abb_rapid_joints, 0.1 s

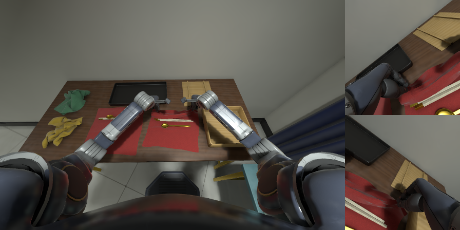R joints 42 42 -78 91 20 -69 44, 544 -130 71, -2 6 -100, 100 0 -2, 0, tips 14 41 126, 22 47 124, 4 49 126, -12 47 122, -28 48 109. L joints 35 38 -73 90 15 -71 44, 540 100 66, -3 -6 -100, -100 0 3, 0, tips 14 -39 126, 22 -49 125, 4 -49 126, -13 -47 121, -27 -49 109. Torso joints 647. Base. Head 0 57. Camera 104 0 674, 54 0 -84, 0 -100 0
T_ROB_R: MoveAbsJ [41.6,42.2,-78.4,90.8,20.0,-69.3,44.0], vmax, fine, tool0;
T_ROB_R: g_MoveTo 0.0;
T_ROB_R: Set_thumb [13.9,40.9,125.8];
T_ROB_R: Set_index [21.7,46.9,124.4];
T_ROB_R: Set_middle [3.5,48.9,126.5];
T_ROB_R: Set_ring [-12.4,46.6,121.6];
T_ROB_R: Set_little [-27.6,48.5,108.7];
T_ROB_L: MoveAbsJ [34.8,37.9,-72.5,89.6,15.1,-71.4,43.6], vmax, fine, tool0;
T_ROB_L: g_MoveTo 0.0;
T_ROB_L: Set_thumb [14.3,-39.2,125.6];
T_ROB_L: Set_index [22.3,-49.3,125.3];
T_ROB_L: Set_middle [4.2,-49.3,126.0];
T_ROB_L: Set_ring [-12.7,-46.9,121.3];
T_ROB_L: Set_little [-27.5,-48.6,108.9];
Set_torso [646.6];
Set_base [0.0,0.0,0.0];
Set_head [0.1,57.2];

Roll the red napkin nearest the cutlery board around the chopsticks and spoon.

T_ROB_R: MoveAbsJ [39.6,43.6,-76.9,88.1,21.9,-69.0,43.4], vmax, fine, tool0;
T_ROB_R: Set_thumb [16.4,56.6,120.8];
T_ROB_R: Set_index [20.6,41.5,122.1];
T_ROB_R: Set_middle [3.9,44.2,123.7];
T_ROB_R: Set_little [-27.8,48.5,108.7];
T_ROB_L: MoveAbsJ [32.8,39.5,-71.1,86.7,17.1,-71.0,43.2], vmax, fine, tool0;
T_ROB_L: Set_thumb [16.4,-54.0,120.9];
T_ROB_L: Set_index [20.7,-41.6,122.8];
T_ROB_L: Set_middle [4.5,-45.0,123.6];
T_ROB_L: Set_ring [-12.0,-46.6,121.2];
T_ROB_L: Set_little [-27.4,-48.5,108.9];
Set_base [-0.1,-0.2,0.0];
